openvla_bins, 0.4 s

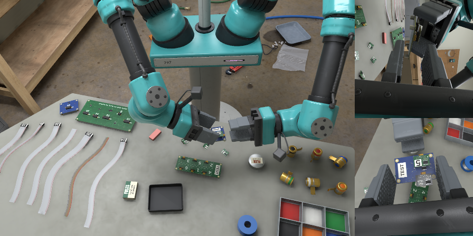R 90 32 788, 91 33 26, 2 58 -81, 59. L 156 34 792, -99 15 8, -17 -80 -58, 28. Camera 817, -9 -60 -79

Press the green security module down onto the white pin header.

128 128 128 128 128 128 134 128 128 128 128 128 128 76
